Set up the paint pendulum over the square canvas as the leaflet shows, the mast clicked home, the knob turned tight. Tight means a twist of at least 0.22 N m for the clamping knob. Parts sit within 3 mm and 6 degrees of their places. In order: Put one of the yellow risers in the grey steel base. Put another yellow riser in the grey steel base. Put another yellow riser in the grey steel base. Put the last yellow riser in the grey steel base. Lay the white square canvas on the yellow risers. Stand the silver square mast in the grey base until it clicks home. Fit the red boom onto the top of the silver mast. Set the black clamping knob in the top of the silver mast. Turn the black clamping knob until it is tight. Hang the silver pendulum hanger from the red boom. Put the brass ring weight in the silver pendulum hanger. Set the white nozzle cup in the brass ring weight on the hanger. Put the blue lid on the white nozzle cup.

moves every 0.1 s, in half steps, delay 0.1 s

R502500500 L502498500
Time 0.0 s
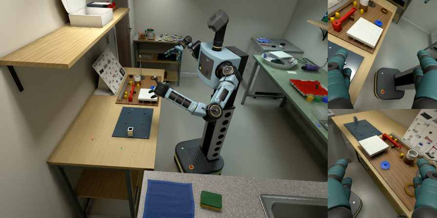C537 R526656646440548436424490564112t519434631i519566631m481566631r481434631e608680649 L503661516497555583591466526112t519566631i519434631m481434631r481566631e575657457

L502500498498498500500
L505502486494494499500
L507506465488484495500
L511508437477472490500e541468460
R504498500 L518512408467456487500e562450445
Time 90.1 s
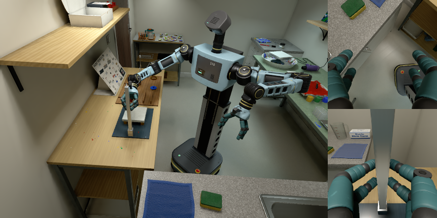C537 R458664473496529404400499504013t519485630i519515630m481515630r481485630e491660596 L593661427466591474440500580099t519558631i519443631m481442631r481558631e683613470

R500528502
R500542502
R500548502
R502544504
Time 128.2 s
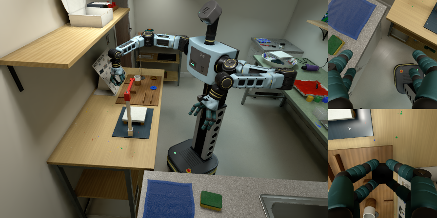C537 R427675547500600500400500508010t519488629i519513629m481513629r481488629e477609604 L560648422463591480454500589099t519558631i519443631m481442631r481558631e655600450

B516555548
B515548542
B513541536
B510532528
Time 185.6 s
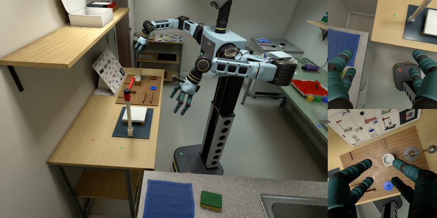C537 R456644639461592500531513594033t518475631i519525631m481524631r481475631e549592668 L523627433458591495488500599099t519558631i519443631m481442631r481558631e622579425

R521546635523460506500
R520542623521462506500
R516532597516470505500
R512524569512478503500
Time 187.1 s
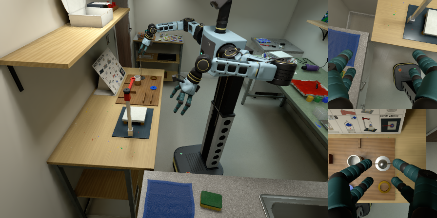C537 R459653664458591502504500600033t518475631i519525631m481524631r481475631e558594670 L523627433458591495488500599099t519558631i519443631m481442631r481558631e622579425

hold
R504510500
R506524501
R508542501
R506554501
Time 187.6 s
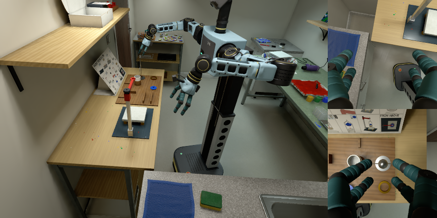C537 R460656664458591502504500600033t518475631i519525631m481524631r481475631e558595670 L523627433458591495488500599099t519558631i519443631m481442631r481558631e622579425

R506554501
R504544502
R504526500
hold
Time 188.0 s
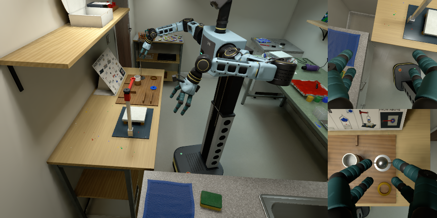C537 R460664665458591502504500600033t518475631i519525631m481524631r481475631e557595670 L523627433458591495488500599099t519558631i519443631m481442631r481558631e622579425

hold
R502500500t500506500i500493500m500494500r500506500
Ri500495500m500495500r500505500
Rt500506499i500491498m500491498r500509498
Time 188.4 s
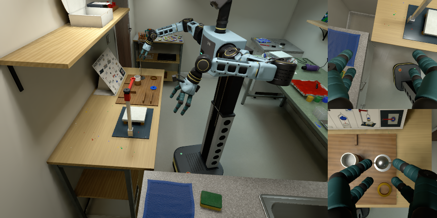C537 R460665665458591502504500600028t518478631i519522631m481522631r481477631e557595670 L523627433458591495488500599099t519558631i519443631m481442631r481558631e622579425

Rt500505500i500495500m500496500r500505500
Rt500505500i500495500m500495500r500505500
Rt500499500i500501500r500504500
Rt500499500i500501500m500496500r500504500
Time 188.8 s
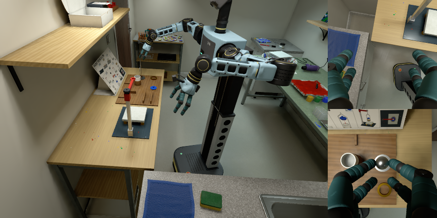C537 R460665665458591502504500600019t518483632i519518631m481516631r481484631e557595670 L523627433458591495488500599099t519558631i519443631m481442631r481558631e622579425

Rt500505498i500493498m500496498r500505498
Rt500512496i500483494m500487495r500513495
Rt500518493i500475489m500480490r500520490
Rt500517493i500475489m500481491r500518491
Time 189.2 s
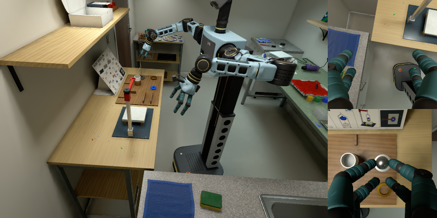C537 R460665665458591502504500600017t518484631i519517631m481509628r481492628e557595670 L523627433458591495488500599099t519558631i519443631m481442631r481558631e622579425

Rt500517493i500475488
Rm500487493
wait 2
R502486498
R502468498
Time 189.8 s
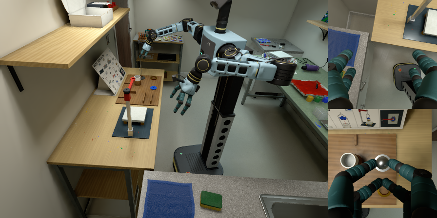C537 R460665665458591502504500600016t518485631i519516631m481506627r481494627e557595670 L523627433458591495488500599099t519558631i519443631m481442631r481558631e622579425

R502436498
R506408496
R511386483
R521384464
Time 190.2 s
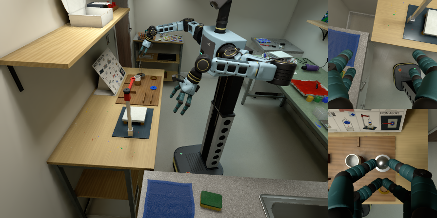C537 R460653664458591502504500600016t518485631i519516631m481506627r481494627e560594671 L523627434458591495488501599099t519558631i519443631m481442631r481558631e622579425

R534410431
R550444400
R558472377e520506500
R563484366e512508501
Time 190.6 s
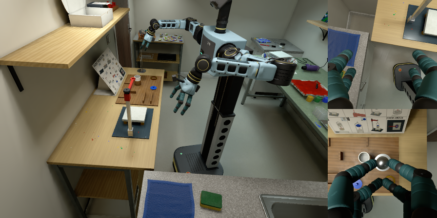C537 R466641651457590502505500600016t518485631i519516631m481506627r481494627e563594671 L523627434458591495488501599099t519558631i519443631m481442631r481558631e622579425

R563490364e500508498
R561492363
R555492361
R549490360
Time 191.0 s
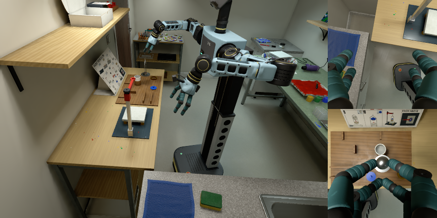C537 R476640629457590503505500600016t518485631i519516631m481506627r481494627e562595671 L523627433458591495488501599099t519558631i519443631m481442631r481558631e622580425

R540490356
R532490355
R524490354
R520490352
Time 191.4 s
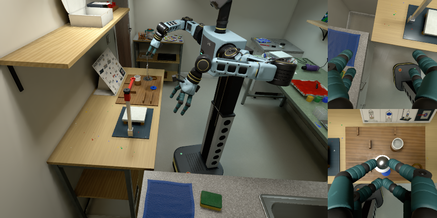C537 R481638607457590502505500600016t518485631i519516631m481506627r481494627e549591668 L523627433458591495488501599099t519558631i519443631m481442631r481558631e622580425

R518488352e370462429
R516488352e373462418
R516486354e380458404
R516488356
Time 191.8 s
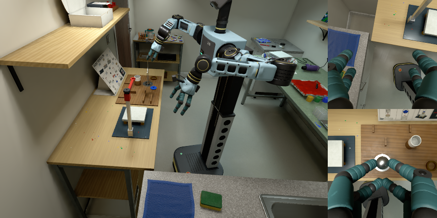C537 R483637583458591502505500600016t518485631i519516631m481506627r481494627e528585655 L523627433458591495488501599099t519558631i519443631m481442631r481558631e622579425

R516486356
R514488356
R510486355
R502486355
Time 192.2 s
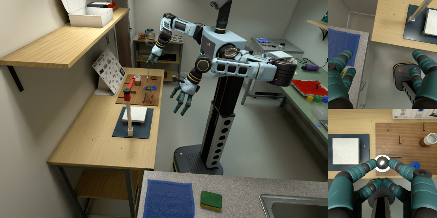C537 R485635559458591503505499600016t518485631i519516631m481506627r481494627e512581634 L523627433458591495488501599099t519558631i519443631m481442631r481558631e622580425

R492486356e452482355
R478486357
R466486360
R457486365
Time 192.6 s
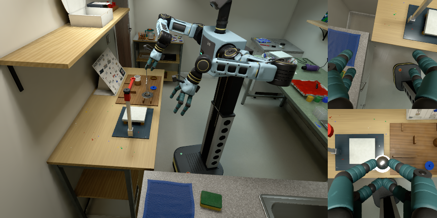C537 R482633536458591503505499600016t518485631i519516631m481506627r481494627e506579611 L523627433458591495488500599099t519558631i519443631m481442631r481558631e623580425

R454488375
R455488389
R463490415
R473490440
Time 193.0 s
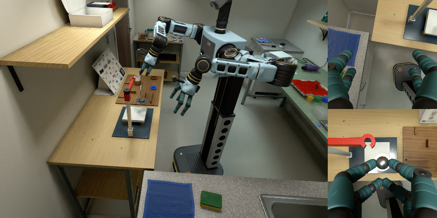C537 R475632516458591503505499600016t518485631i519516631m481506627r481494627e506579591 L523627433458591495488500599099t519558631i519443631m481442631r481558631e623580425

R483494469
hold
hold
R500496504
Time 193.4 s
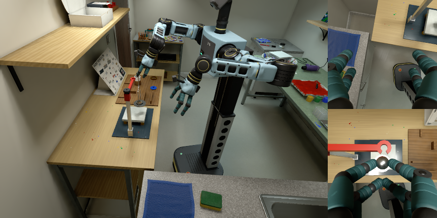C537 R473631512458591502505500600016t518485631i519516631m481506627r481494627e507580587 L523627433458591495488500599099t519558631i519443631m481442631r481558631e623579425

hold
hold
hold
hold
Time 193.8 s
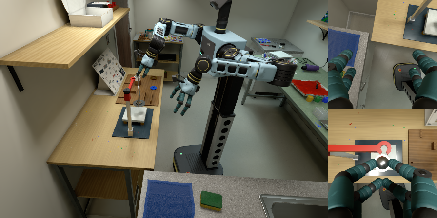C537 R473631512457590502505500600016t518485631i519516631m481506627r481494627e507579587 L523627433458591495488500599099t519558631i519443631m481442631r481558631e623580425

R502498506
hold
hold
hold
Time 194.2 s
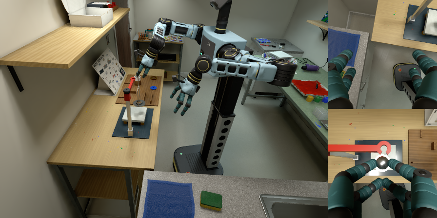C537 R473631512457590502504500600016t518485631i519516631m481506627r481494627e507579587 L523627433458591495488500599099t519558631i519443631m481442631r481558631e623580425

R502498504
hold
hold
R498502504500504500500
R493508507500510500500
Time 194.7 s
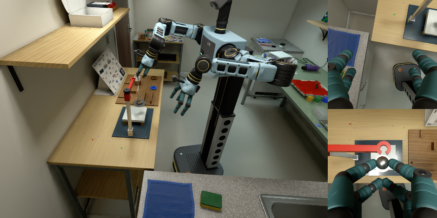C537 R473631512457590502505500600016t518485631i519516631m481506627r481494627e507580587 L523627433458591495488500599099t519558631i519443631m481442631r481558631e623579425

R485516507500514500500
R478518506500516500500
R474516506500512500500
R474510506
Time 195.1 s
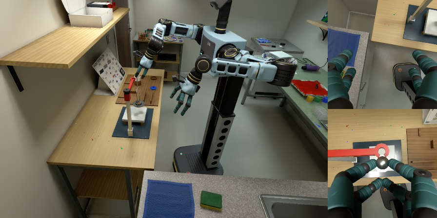C537 R470634513458591505512500599016t518485631i519516631m481506627r481494627e507581585 L523627433458591495488500599099t519558631i519443631m481442631r481558631e623580425

R476508506t500515494i499474487
R480508506
R486510505
R494510502
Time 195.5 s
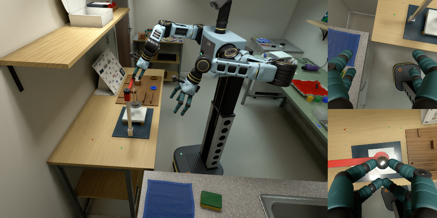C537 R466636513458591506514500599016t518485631i519516631m481506627r481494627e507582585 L523627433458591495488500599099t519558631i519443631m481442631r481558631e623579425

hold
R502502502
hold
hold
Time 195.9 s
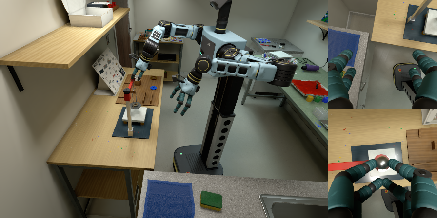C537 R465637513458591506514500599016t518485631i519516631m481506627r481494627e507583584 L523627433458591495488500599099t519558631i519443631m481442631r481558631e623579425

hold
R502498504t500512496i500480491m500490495r500510495
Rt500504499i500493498m500497499r500503499
Rt500499500i500501500m500501500r500499500
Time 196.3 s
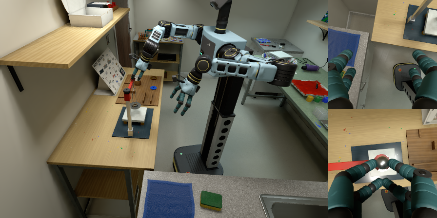C537 R465637513458591506514500599016t518484631i519516631m481506627r481494627e507583584 L523627433458591495488500599099t519558631i519443631m481442631r481558631e623579425

Rt500497500i500503500m500503500r500497500
Rt500495500i500505500m500505500r500495500
Rt500490500i500509500m500513502r500487502
Rt500491500i500506500m500514503r500486503
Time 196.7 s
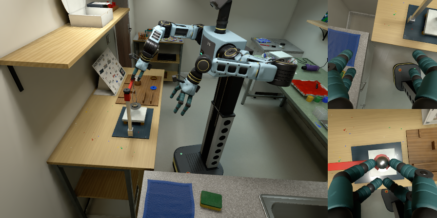C537 R465637513458591506514500599024t518480631i519520631m481509628r481491628e507583584 L523627433458591495488500599099t519558631i519443631m481442631r481558631e623580425

Rt500496500m500513503r500487503
hold
Rm500505501r500495501
R502498504
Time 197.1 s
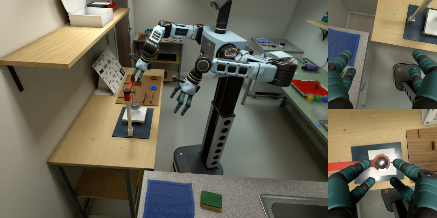C537 R465637513458591506514500599035t518474631i519525631m481523631r481477631e507583584 L523627433458591495488500599099t519558631i519443631m481442631r481558631e623580425

R502486504
R502472506t500495500i500506500m500507500r500493500
R505452518t500486500i500514500m500515500r500485500
R509446535500496498500
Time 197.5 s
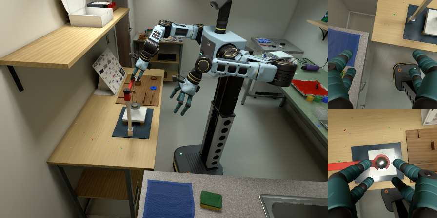C537 R465635513458591506514500599039t518472631i519527631m481527631r481473631e507581585 L523627433458591495488500599099t519558631i519443631m481442631r481558631e623580425

R512474569501490494500
R514514601501486492500
R518546623503484490500
R519562633503482488500
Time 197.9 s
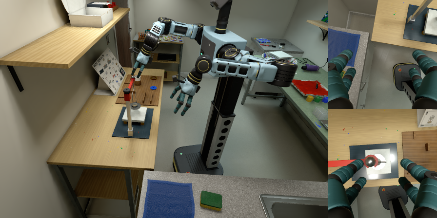C537 R467632523460592504508499600062t518461631i519539631m481539631r481461631e505580600 L524627433458591495488500599099t519558631i519443631m481442631r481558631e623580425

R521568635503482488500
R521568635503480488500
R523568633503480488500
R523568635505480488500
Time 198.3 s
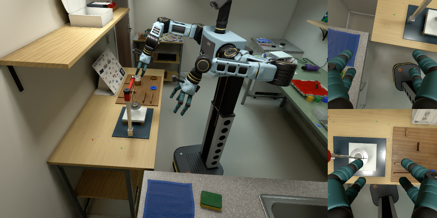C537 R469642545465594501498498600062t518461631i519539631m481539631r481461631e506585621 L523627433458591495488500599099t519558631i519443631m481442631r481558631e623579425

R521570635505482488500
R521568635503482488500
R519568635503482488500e561520603
R521568633503482488500
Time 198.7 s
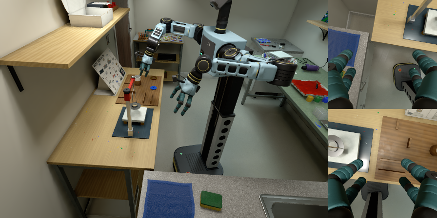C537 R472653566471596500487496599062t518461631i519539631m481539631r481461631e514590640 L523627433458591495488500599099t519558631i519443631m481442631r481558631e623580425

R521568631503480490500
R521566631503480490500
R521566631503482490500
R521566631503482490500
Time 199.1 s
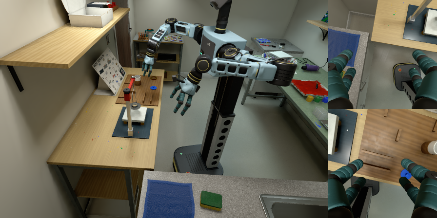C537 R475664587477597498476496597062t518461631i519539631m481539631r481461631e526593654 L523627433458591495488500599099t519558631i519443631m481442631r481558631e623580425

R521568633505482490500
R521566631505482490500
R521566631505480490500
R519566631503482490500
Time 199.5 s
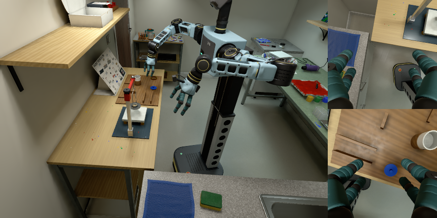C537 R478675608483599498466496594062t518461631i519539631m481539631r481461631e538596663 L523627433458591495488500599099t519558631i519443631m481442631r481558631e622580425

R519566631503480490500
R521566631503482490500
R521566631503480490500
R521566631503480490500
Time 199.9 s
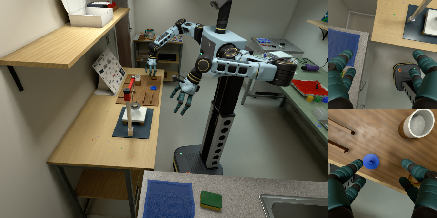C537 R481686629490599498456497590062t518461631i519539631m481539631r481461631e545597666 L523627433458591495488500599099t519558631i519443631m481442631r481558631e622580425

R521566631503480490500
R519566629505482490500
R518562623505482492500
R517556613505484492500
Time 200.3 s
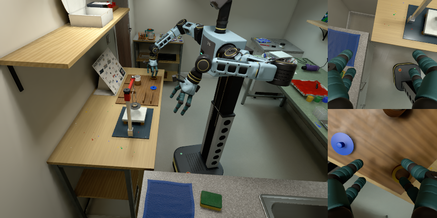C537 R484697650496600498446499584062t518461631i519539631m481539631r481461631e546598666 L523627433458591495488500599099t519558631i519443631m481442631r481558631e622580425

R513544589503486494500e481506492
R509530563
R507516536
R505506516502498500500
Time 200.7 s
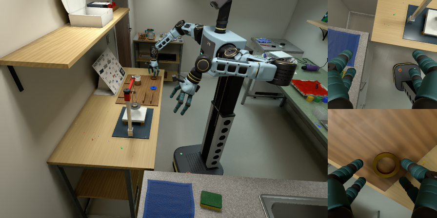C537 R486705664500600499440500580062t518461631i519539631m481539631r481461631e544599665 L523627434458591495488500599099t519558631i519443631m481442631r481558631e622579425

hold
hold
hold
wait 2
R502500498
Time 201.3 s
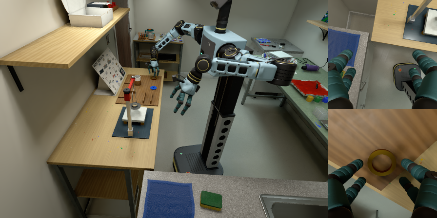C537 R486705665500600500440500580062t518461631i519539631m481539631r481461631e544600665 L523627433458591495488500599099t519558631i519443631m481442631r481558631e622579425

R502500496
hold
hold
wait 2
R502508500
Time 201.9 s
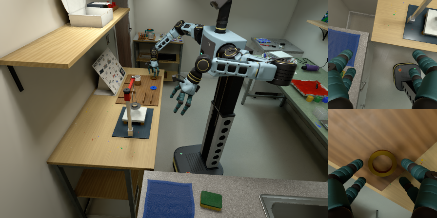C537 R486705665500600500440500580062t518461631i519539631m481539631r481461631e544600665 L523627433458591495488500599099t519558631i519443631m481442631r481558631e622579425

R502518502
R504534504
R506546503
R506544501
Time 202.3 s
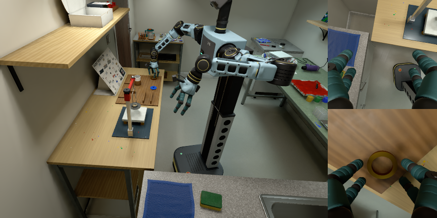C537 R486710665500600500440500580062t518461631i519539631m481539631r481461631e541601664 L523627433458591495488500599099t519558631i519443631m481442631r481558631e622579425

R504536502
R502524500
R502516502
hold
